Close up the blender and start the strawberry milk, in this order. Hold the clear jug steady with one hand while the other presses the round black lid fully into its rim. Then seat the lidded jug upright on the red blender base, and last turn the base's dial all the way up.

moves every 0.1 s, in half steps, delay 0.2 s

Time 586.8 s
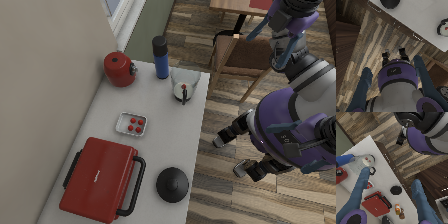C567 R568593333500600500552500414100e584568405 L573606266500600500448500586100e635565217

hold
R500504500 L500504500
R500516500e500516500 L500516500e500516500
R500532500e500534500 L500532500e500534500
R500546500e500544500 L500546500e500544498
R500552500e498546502 L498552500e499544496
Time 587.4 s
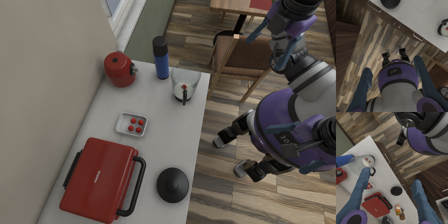C567 R568596333500600500552500414100e584569405 L574609266500600500448500586100e635566217

R500548500e498544502 L500548500e500542498
R500542500e500542500 L500542500e500540500
R500540500e500540500 L500540500e500540500
R500538500e500540500 L500540500e500540500
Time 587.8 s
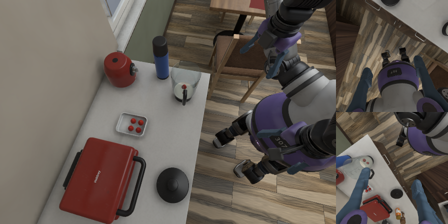C567 R568607333500600500552500414100e584579406 L573620266500600500448500586100e635576216

R500538500e500540500 L500538500e500540500
R500536500e502538498 L500536500e500540500
R500528500e503536495 L500528500e501538504
R500514500e503522495 L500514500e501524504
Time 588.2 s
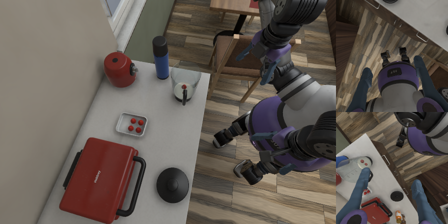C567 R568615333500600500552500414100e584588406 L573629266500600500448500586100e635585216

Le500506502
hold
hold
hold
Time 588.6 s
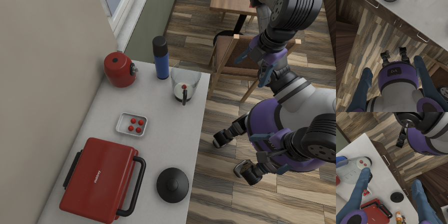C567 R568618333500600500552500414100e584593405 L573631266500600500448500586100e635590217

R486504503500504500460 L489510496499502504470
R471508507502508498460 L476518492499504508500
R449514511501514496460 L459532485500508512500
R430518515501520494460 L441544480497512519500
